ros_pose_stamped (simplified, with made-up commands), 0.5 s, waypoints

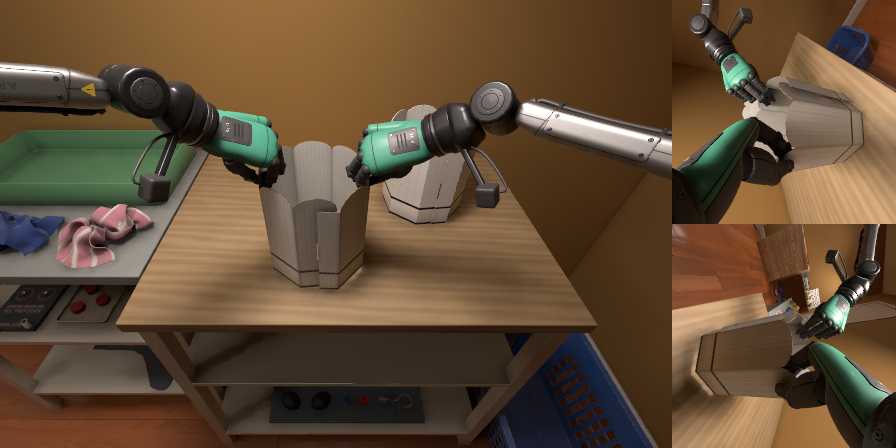R 598 -54 996, 55 23 -81, -23 97 12, 0, tips 15 42 124, 23 54 125, 7 53 125, -10 43 56, -22 41 51. L 586 122 1010, 52 7 -85, -8 100 4, 0, tips 16 -41 124, 24 -52 125, 9 -52 125, -10 -43 56, -22 -42 51. Base. Head 0 36. Camera 135 0 1318, 74 0 -67, 0 -100 0
right_pose: {position: {x: 0.5979, y: -0.0536, z: 0.9960}, orientation: {x: -0.094, y: 0.945, z: 0.093, w: 0.298}}
right_gripper: {position: 0.0000}
right_thumb: {thumb_x: 0.0151, thumb_y: 0.0424, thumb_z: 0.1237}
right_index: {index_x: 0.0226, index_y: 0.0539, index_z: 0.1251}
right_middle: {middle_x: 0.0065, middle_y: 0.0527, middle_z: 0.1252}
right_ring: {ring_x: -0.0102, ring_y: 0.0429, ring_z: 0.0560}
right_little: {little_x: -0.0219, little_y: 0.0414, little_z: 0.0506}
left_pose: {position: {x: 0.5862, y: 0.1224, z: 1.0104}, orientation: {x: -0.034, y: 0.961, z: 0.028, w: 0.274}}
left_gripper: {position: 0.0000}
left_thumb: {thumb_x: 0.0164, thumb_y: -0.0410, thumb_z: 0.1239}
left_index: {index_x: 0.0245, index_y: -0.0524, index_z: 0.1249}
left_middle: {middle_x: 0.0086, middle_y: -0.0515, middle_z: 0.1248}
left_ring: {ring_x: -0.0101, ring_y: -0.0433, ring_z: 0.0556}
left_little: {little_x: -0.0218, little_y: -0.0416, little_z: 0.0507}
base: {forward: 0.0000, left: 0.0000, turn_left: 0.000}
head: {pan: -0.001, tilt: 0.628}

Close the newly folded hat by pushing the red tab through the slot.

right_pose: {position: {x: 0.5972, y: -0.0519, z: 0.9963}, orientation: {x: -0.080, y: 0.947, z: 0.088, w: 0.300}}
right_thumb: {thumb_x: 0.0166, thumb_y: 0.0639, thumb_z: 0.1140}
right_index: {index_x: 0.0207, index_y: 0.0428, index_z: 0.1206}
right_middle: {middle_x: 0.0051, middle_y: 0.0401, middle_z: 0.1183}
right_ring: {ring_x: -0.0104, ring_y: 0.0432, ring_z: 0.0559}
right_little: {little_x: -0.0214, little_y: 0.0410, little_z: 0.0507}
left_pose: {position: {x: 0.5857, y: 0.1253, z: 1.0098}, orientation: {x: -0.015, y: 0.961, z: 0.023, w: 0.274}}
left_thumb: {thumb_x: 0.0188, thumb_y: -0.0642, thumb_z: 0.1137}
left_index: {index_x: 0.0215, index_y: -0.0444, index_z: 0.1209}
left_middle: {middle_x: 0.0047, middle_y: -0.0388, middle_z: 0.1174}
left_ring: {ring_x: -0.0102, ring_y: -0.0436, ring_z: 0.0554}
left_little: {little_x: -0.0214, little_y: -0.0416, little_z: 0.0507}
